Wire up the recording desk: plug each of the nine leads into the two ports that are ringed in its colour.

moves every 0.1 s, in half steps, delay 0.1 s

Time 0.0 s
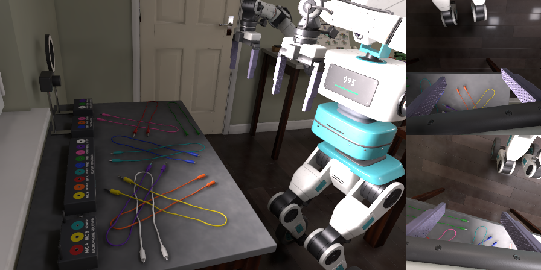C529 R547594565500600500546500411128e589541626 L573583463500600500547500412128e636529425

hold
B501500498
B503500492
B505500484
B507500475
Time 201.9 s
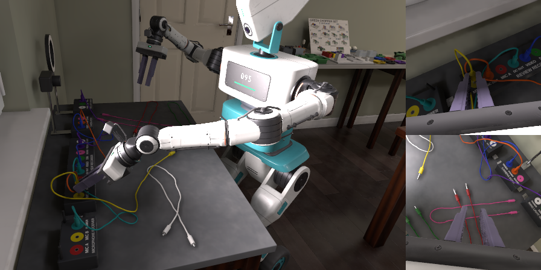C529 R443617564483591462408499540030e494595640 L424646419425566501501500600013e548587423

hold
hold
L504528500
L504552500
L507564502
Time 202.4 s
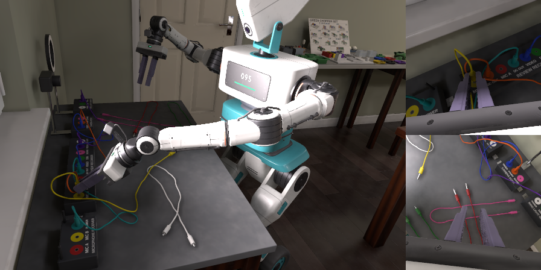C529 R443617564483591462408499540030e494594640 L424648419424565501501500600013e548589423

L507566502
L507560502
L507556502
L505534502
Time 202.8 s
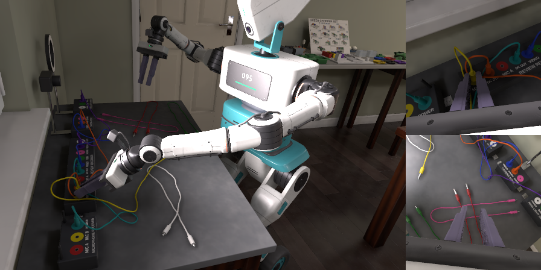C529 R443616564482591461408499540030e494594640 L423650419422563501501500600013e548591423

L503512501
L503500501
L501494502
L501496502
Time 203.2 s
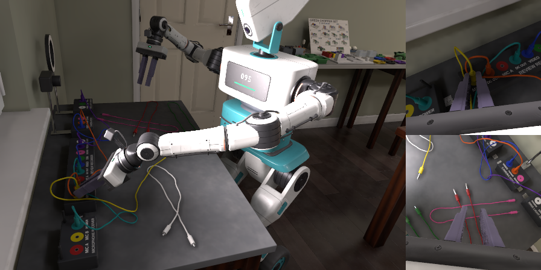C529 R442617564483591462408499540030e494595640 L423650419425566501501500600013e547590424

L501502502
hold
L503504501
hold
hold
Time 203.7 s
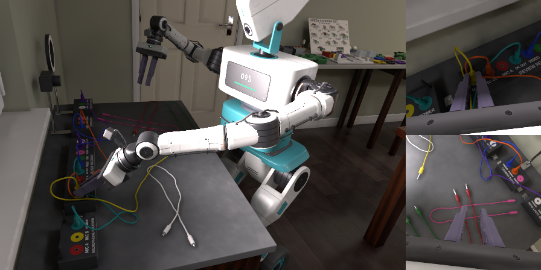C529 R443617564483591462408499540030e494595640 L423650419425566501501500600013e547590424

L503496501
L503488501
hold
L501488502
hold
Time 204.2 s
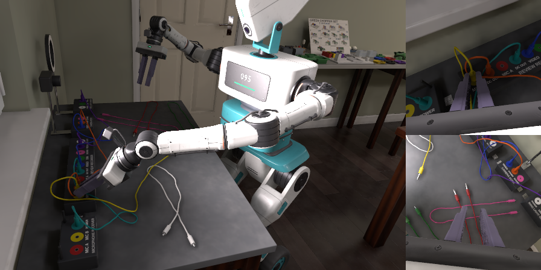C529 R442617564483591462408499540030e494595640 L423650419426567501501500600013e547589424

hold
L501500502
L501508502
hold
L503504501
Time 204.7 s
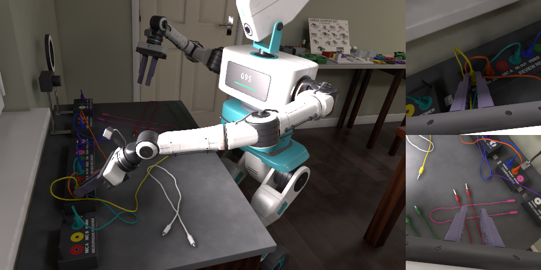C529 R443617564483591462408499540030e494594640 L423650419425566501501500600013e547590424

hold
hold
R498504484500496500490 L501504502
R493508464502494499500
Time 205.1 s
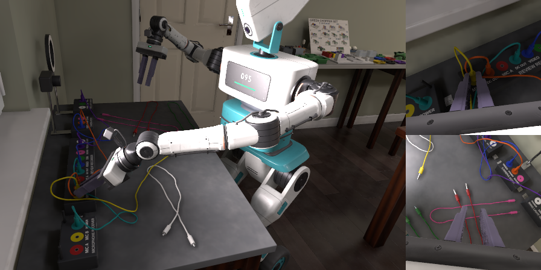C529 R443617563483591461408499539030e493594640 L423650419425566501501500600013e547590424

R490512444504490499500e447484479
R488514428504484499500
R486520409504480499500
R483524396504478499500
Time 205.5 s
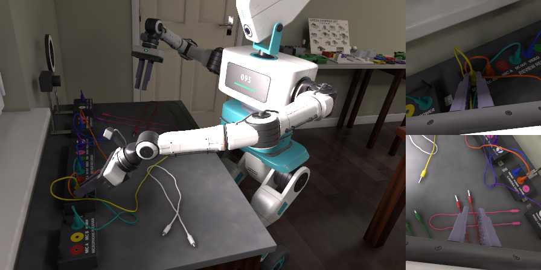C529 R440620550488592463405499530020e479588633 L423650419425566501501500600013e547590424

R483528391504476499500
R483528391504476499500
R483528391504476500500
R481530392504476500500
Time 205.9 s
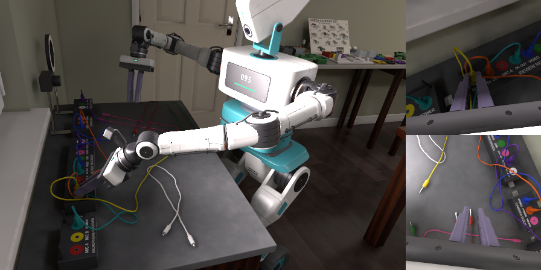C529 R437626526496594465401500512020e460581615 L423650419425566501501500600013e547590424

R481532392504478500500e439476399
R484536393504478500500 L501502502
R482536394505476502500 L501498502
R483540396505476502500 L501492502
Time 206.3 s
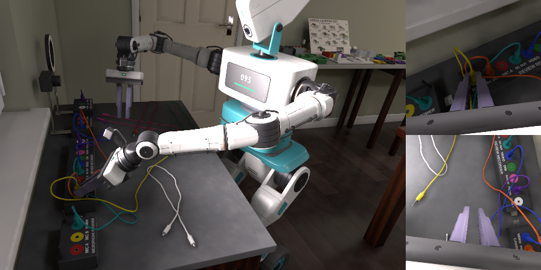C529 R433634502502595470400501494020e448578591 L423650419425567501501500600013e547590424

R483544397503478503500 L501486502
R486548403503480503500 L501480502
R487550419503484501500 L501476502
R491548440501490502500 L501474502
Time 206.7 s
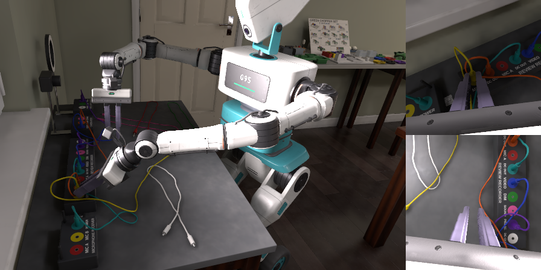C529 R430644480506597475403501478020e445580567 L423650419426568501501500600013e547589424

R493540464499494503500 L501474502
R496530482 L501474502
R498516494
hold
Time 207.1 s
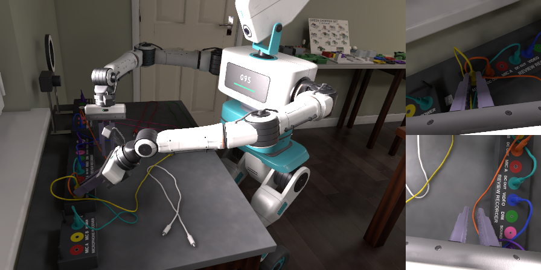C529 R429653472507597476403500474020e445584561 L423649419427568501501500600013e547589424

R501498502
hold
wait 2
R503496503
hold
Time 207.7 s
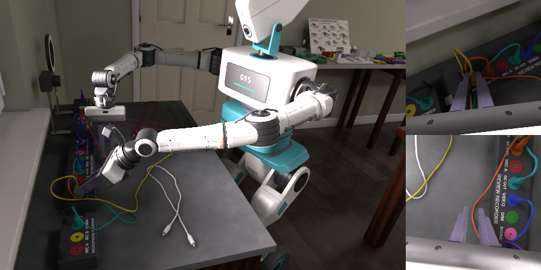C529 R429653472507597475403500474020e445584561 L423649419427568501501500600013e547589424

hold
hold
R499514503500504500500
R498534505500506500500
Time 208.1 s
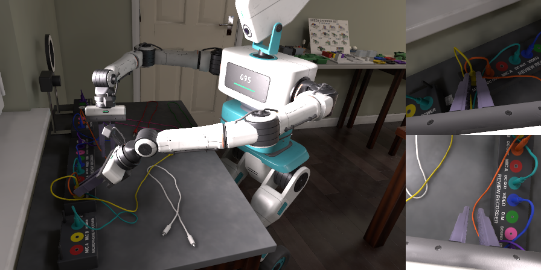C529 R429654473506597475403500475020e445584562 L424649419427568501501500600013e547589424

R500542504500506500500
R501538502
R501528502
R501518502
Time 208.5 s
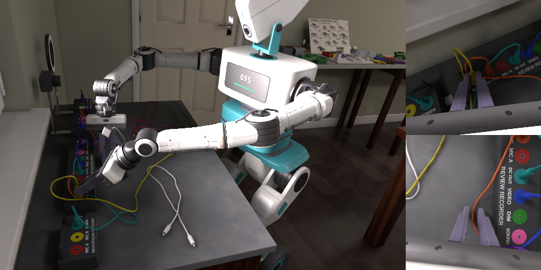C529 R428663473506597475403500478020e445588562 L424649419427568501501500600013e547589424

hold
R502500499
R500498500501500502480
hold
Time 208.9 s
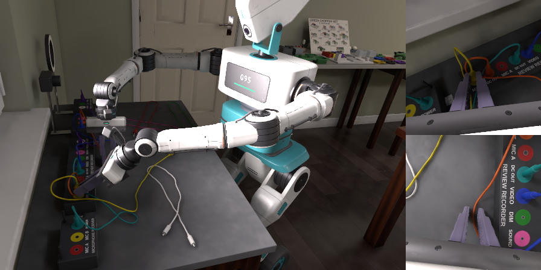C529 R428664473505597475403500478020e445588561 L424649419427568501501500600013e547589424

hold
hold
hold
hold
R508494505
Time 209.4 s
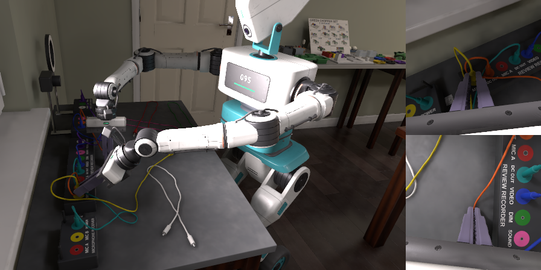C529 R428664473505597476403500478003e445588561 L424649419427568501501500600013e547589424

R515490512
R525486521
R533484526e498484535
R535488532499500498500
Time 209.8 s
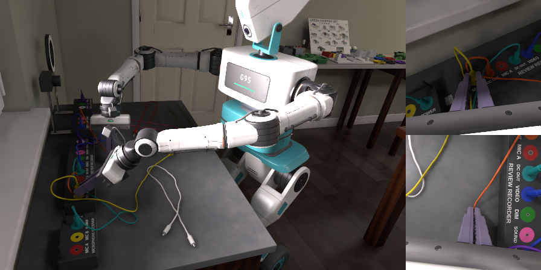C529 R433662477505597475402499478003e445586567 L424649419427568501501500600013e547589424

R535492532
R534498534
R535500536
R535502536
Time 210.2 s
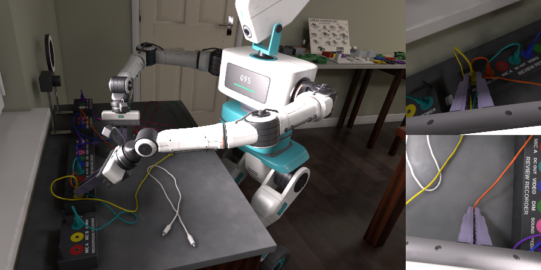C529 R440661484506597475402500478003e445585575 L424649419427568501501500600013e547589424

R533504532
R526502524
R519500516
R510500509
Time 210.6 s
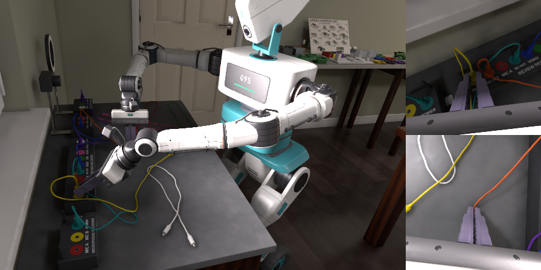C529 R446662490506597475402500478003e446586581 L424649419427568501501500600013e547589424

R504500505
hold
hold
L503500501
L503522501
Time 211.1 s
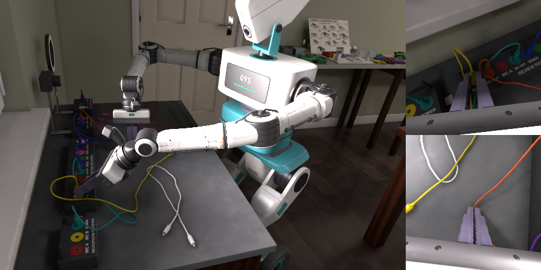C529 R446662490506597475402500478003e446586581 L424649419426568501501500600013e547589424

L504542500
L506556500
R497502499500500500500 L507554502
L507548502
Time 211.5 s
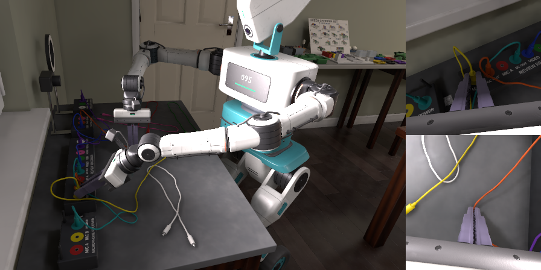C529 R447661491505597475403500478003e446586581 L424650419423564501501500600013e548592423

L505528502
L503510501
L501500502
L501494502
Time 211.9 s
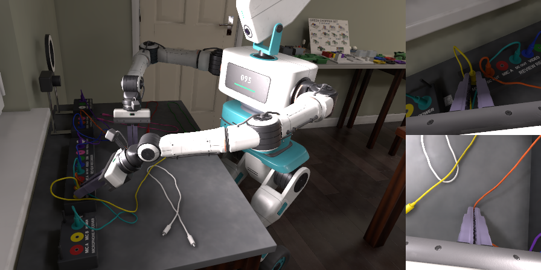C529 R446662491506597475402500478003e446586582 L423650419425566501501500600013e547591424

L501498502
L501502502
L501504502
hold
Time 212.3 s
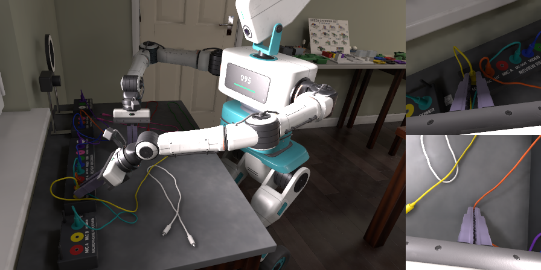C529 R446662490505597475402500478003e446586582 L423650419425567501501500600013e547590424

R500502500
hold
R500500500500500500517 L501504502500500500510
L501502502500500500506
R500500500 L501500502
hold
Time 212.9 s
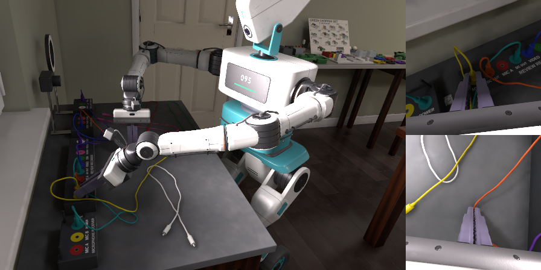C529 R446662490505597475402500478004e446586582 L423650419425566500501500600013e547590424

R500498500 L501498502
R500486500 L499496498e501488502
R500474500 L499492498e496490501
R500480500
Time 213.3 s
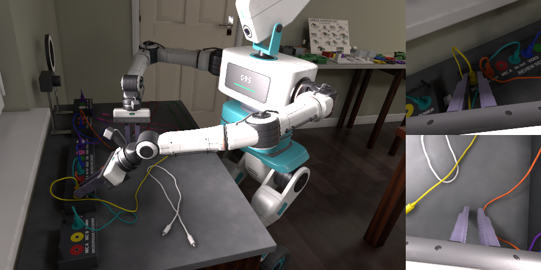C529 R446660490505597475402500478020e446584582 L423650419425567501501500600019e547589424

hold
hold
L500498500
hold
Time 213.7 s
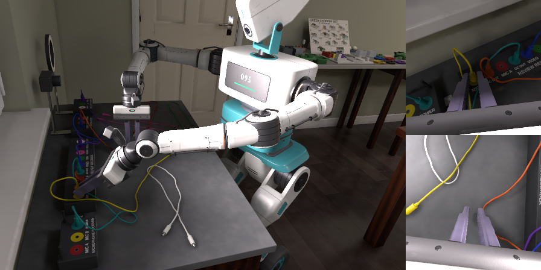C529 R446658490505597475402500478020e446584582 L423649419425567501501500600019e547589424

hold
R500502500
R499504498
hold
hold
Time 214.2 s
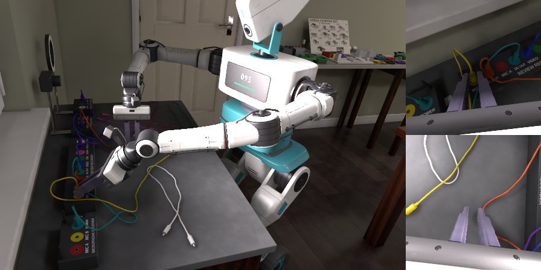C529 R446658490506597475402500478020e446584581 L423649419425567501501500600019e547589424

hold
R500482500500500500510 L513486500500500496503
R498462501 L527468499500500489500
R499442503 L543450501499500481500
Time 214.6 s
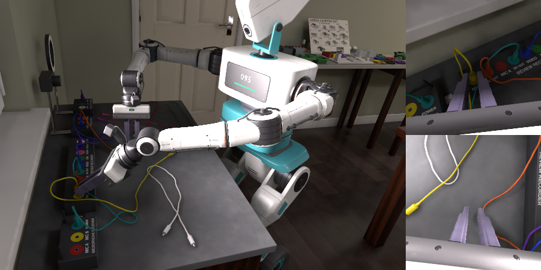C529 R446654490505597475402500478020e446583582 L426645418428569501501500600019e549585422

R499428509 L557442511501496474500
R496414525497500499500 L577438523501484463500
R493406543493500498500 L593440538502470454508
R489406557491500499500 L593448549507462450500
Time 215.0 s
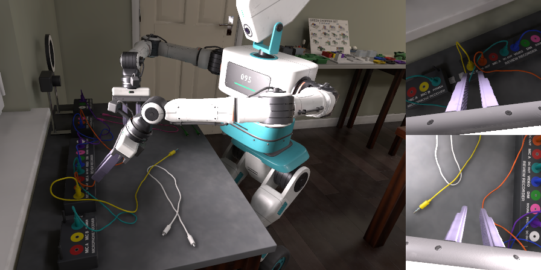C529 R445636496506596472402500478030e448578589 L442632423448585494489500599030e552567422

R487412564490500497500 L590462554511456449500
R486420571490500497500 L585474558514454452500
R485428576488500496500 L582480559518452455500
R487448575488500496500 L578486561521450458500
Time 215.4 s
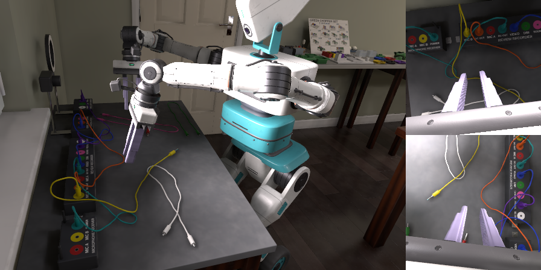C529 R442618511508593463402499478030e454577605 L461625435483598492455499589030e547557431

R486472567490500497500 L576492562523450459500
R490500542 L574496562527450462500e490500514
R496520518 L572500563531450467500
R500518506 L572504561534450470500
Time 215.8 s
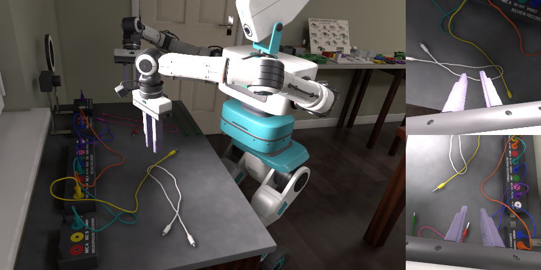C529 R440616521509591459402499478030e460580614 L477624449510599511425500566030e546557433

R501506502500500500500 L572510563535448474500
L571518565537448480500
L568524564539448484500
L562532558536454487500
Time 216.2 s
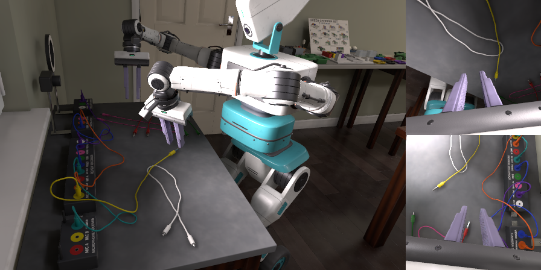C529 R440617521509591459402499478030e460580615 L493627463514590542405500532030e557561420

L550540550529464491500
L531542533518480496500e538524469
L514534516508492499500
L505520507
